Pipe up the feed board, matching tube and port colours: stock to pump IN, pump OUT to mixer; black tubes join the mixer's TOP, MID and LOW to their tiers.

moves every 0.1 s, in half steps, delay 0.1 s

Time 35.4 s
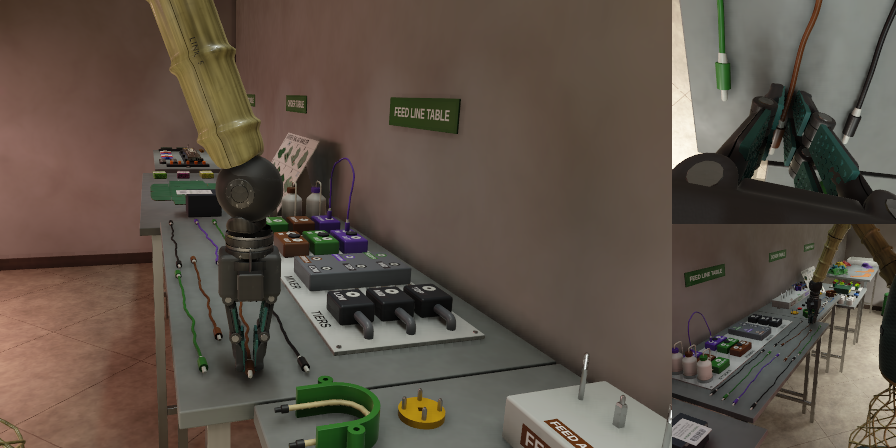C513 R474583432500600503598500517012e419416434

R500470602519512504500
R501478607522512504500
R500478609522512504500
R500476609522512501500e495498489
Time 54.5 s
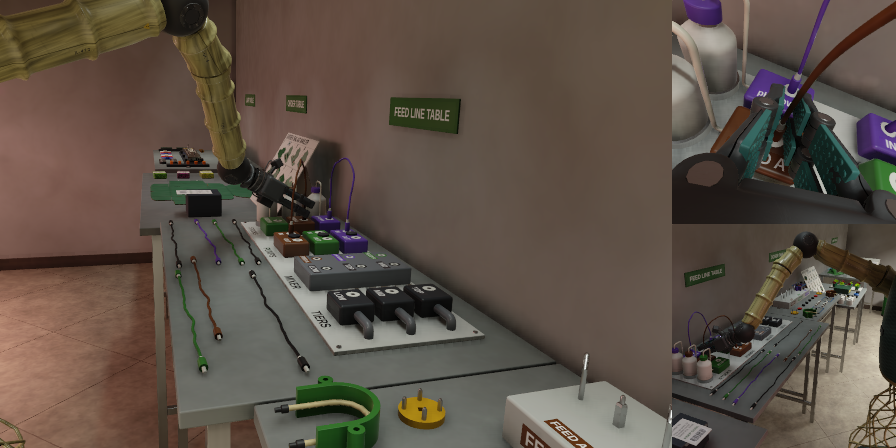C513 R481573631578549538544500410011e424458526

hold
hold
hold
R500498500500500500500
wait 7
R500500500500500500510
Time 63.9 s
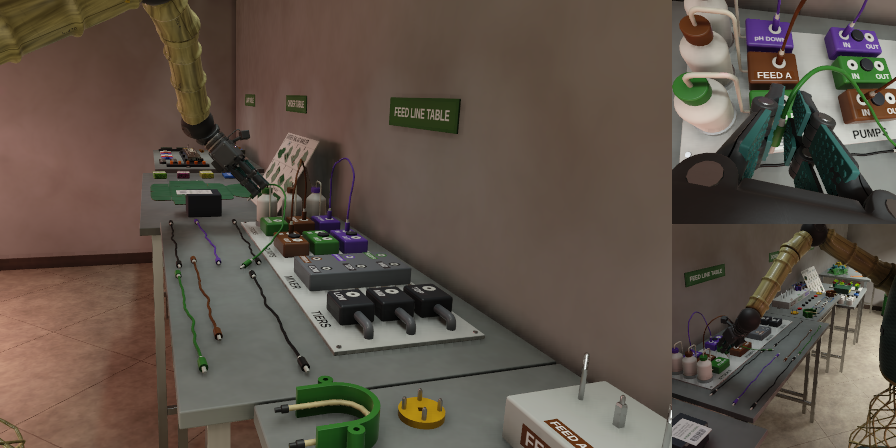C513 R451559627574568504506500400012e409442532

R538498495502470480500
R538500498504470481500
R537502500507470480500
R538510498507470480500
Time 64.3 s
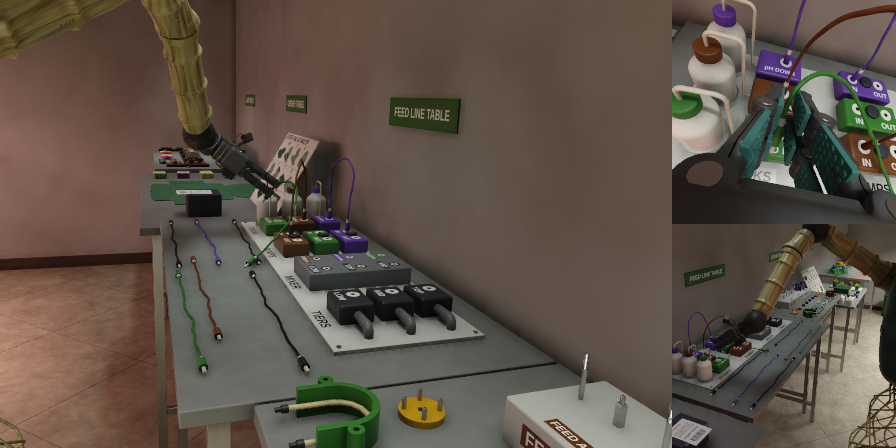C513 R460559627580555524529500404012e410440529

R537522497507472480500
R526534499506480485500
R514538501505488489500
R506530499
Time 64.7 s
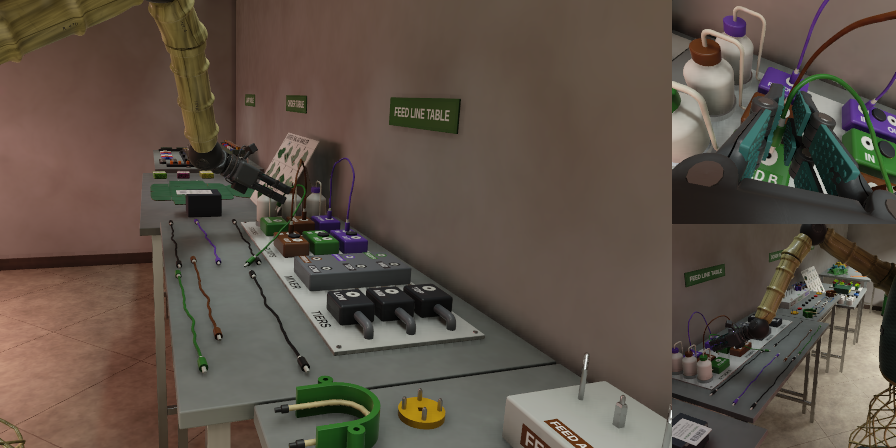C513 R466566626581545539544500410012e415445529

R501518498502498497500
R500508500
hold
hold
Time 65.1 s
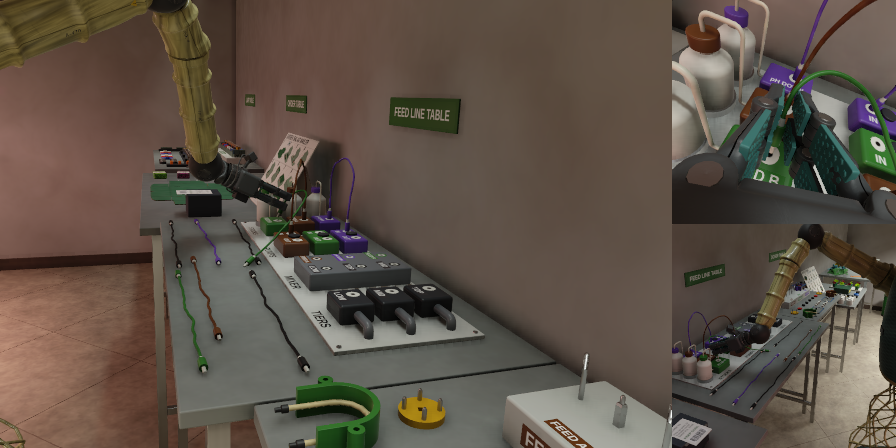C513 R466568627581543540544500410012e415448529

hold
R502502501
R505508504
R503512502
R498512499
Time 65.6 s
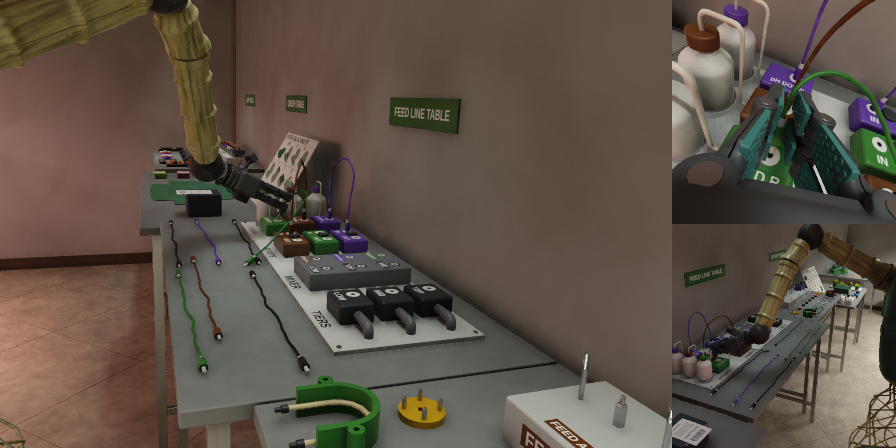C513 R466569627581543540544500410012e416449530

R494510498
R492508497499500502500
R492506497498500503500
R489504495496500505500
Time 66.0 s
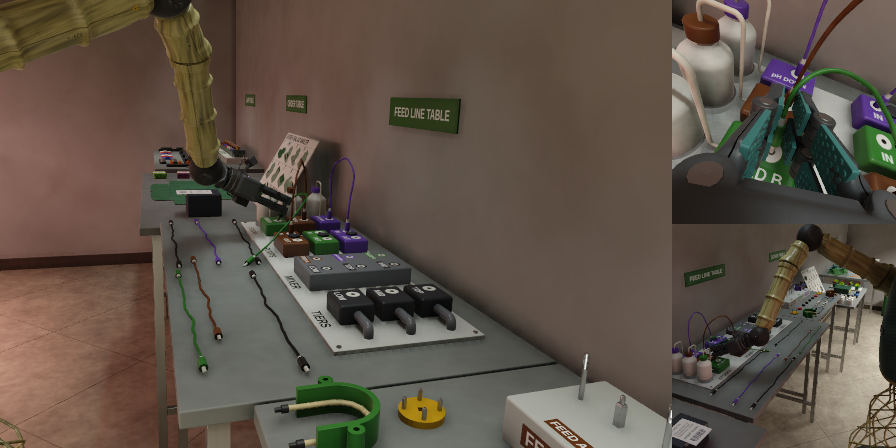C513 R466571627581544540544500410012e416449530

R485504494495500506500
R486504495497500508500
R487506493497500508500
R487506493
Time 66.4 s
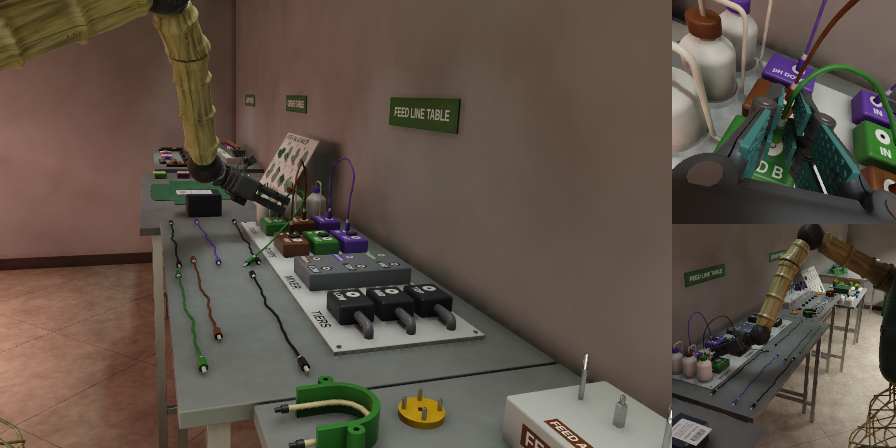C513 R464571626579547539544500410013e415448529

R494506498498500503497
R500506500
hold
hold
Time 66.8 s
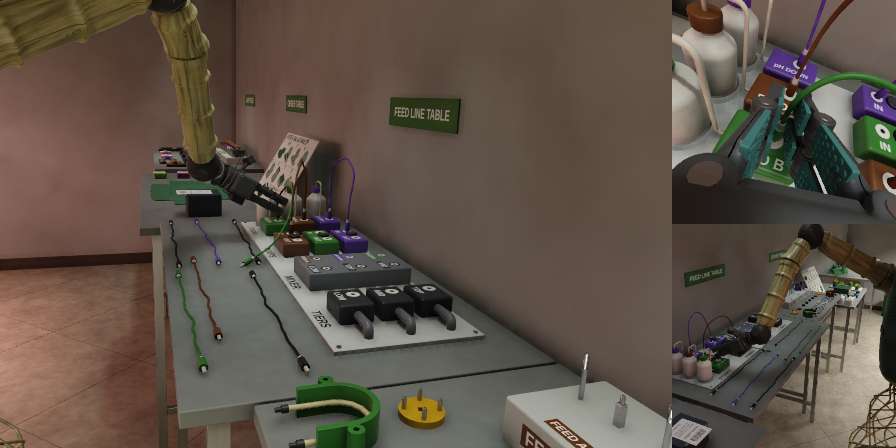C513 R463571625579548538544500410012e415448529

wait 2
R500506500500500500494
R500506500500500500494
R502506501499500502494
hold
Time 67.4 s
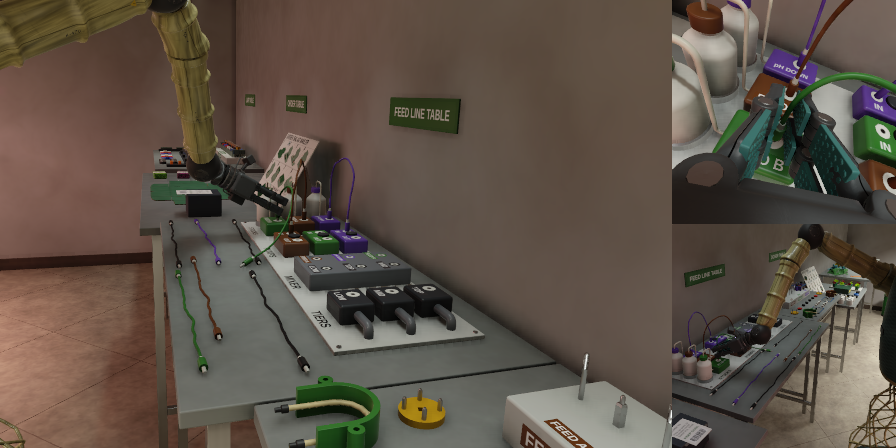C513 R463571625579548538544500410011e415448529

R500512500
R500522500499500502500
R500532500
R500536500498498503500e513524502
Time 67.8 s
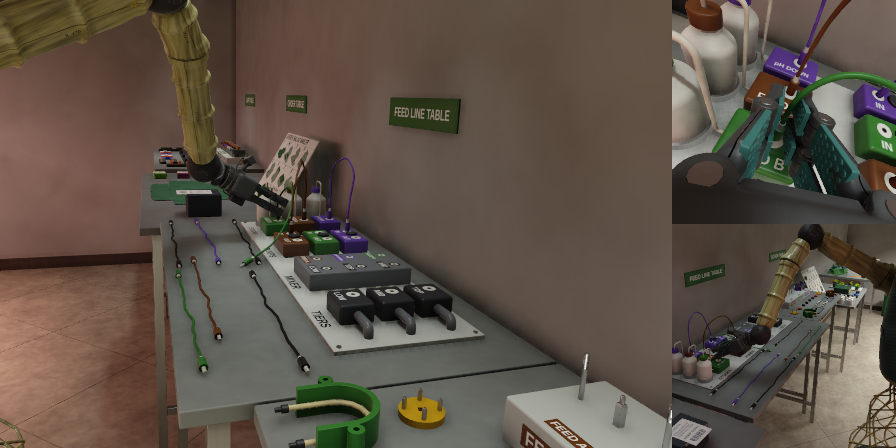C513 R463572625579549538544500410011e416449530

R500542500496498505500
R501542498
R498528499
R500514500498500503500
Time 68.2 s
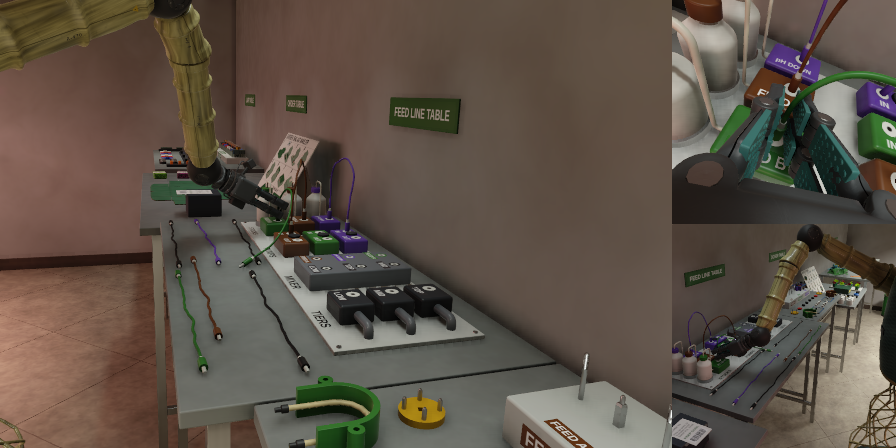C513 R463574625578548539544500410011e417450530

R500504500499500502500
R500498500
R502494501500500500500
hold
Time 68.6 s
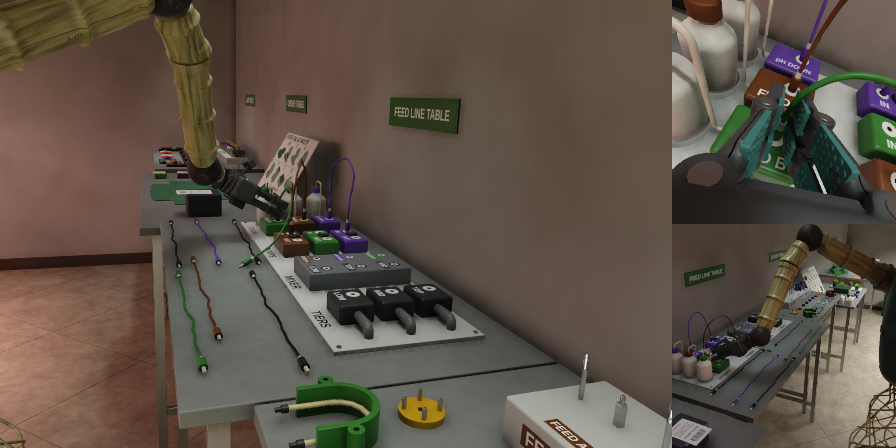C513 R463574625578549539544500410011e416450530

hold
hold
R500498500500500500500
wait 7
R500500500500500500510
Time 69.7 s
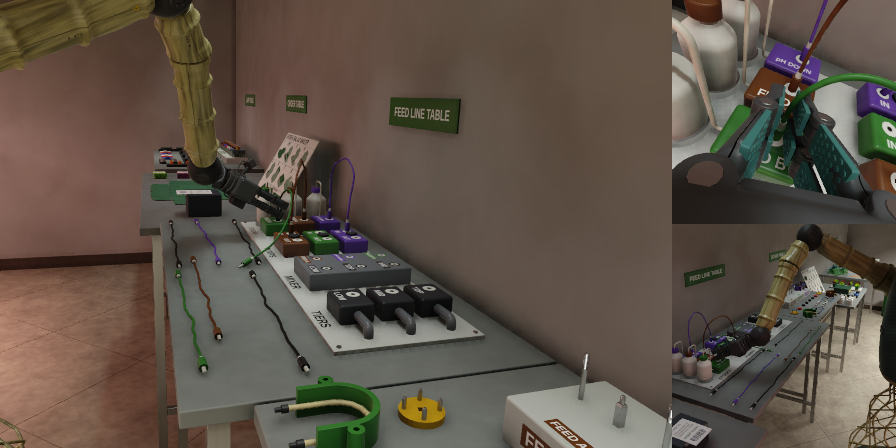C513 R463574625578549539544500410011e416450530

R500500500500500500509
hold
hold
R496498499
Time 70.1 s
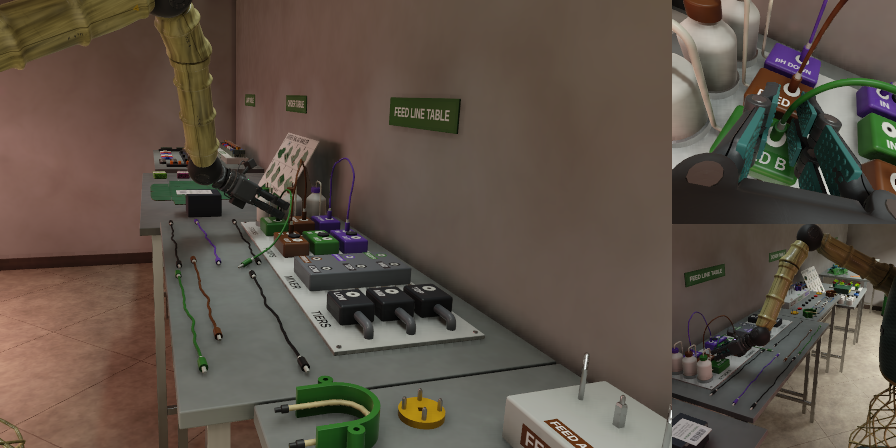C513 R464574625578549539544500410020e416450530

R487488493501500498500
R475478487
R457466474499500502500
R445460460496498505500
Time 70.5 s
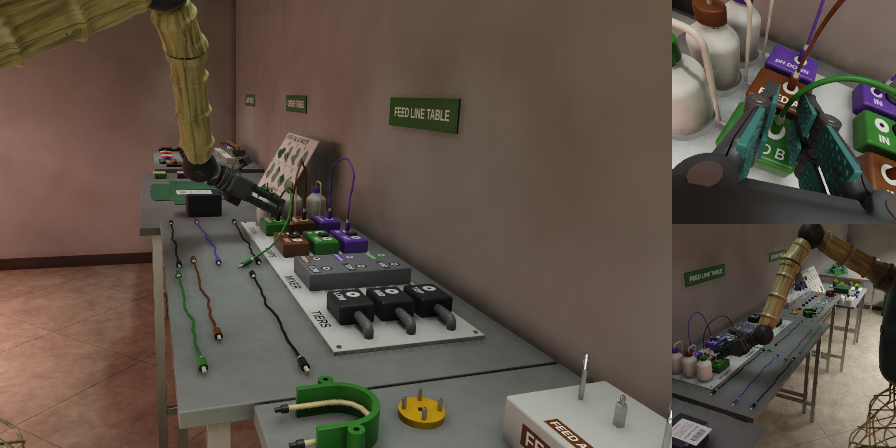C513 R458570622578549539545500410020e414444528

R455464443492494514500
R476478428488492523500
R496492428484488528500
R508504431483488530500e519462422
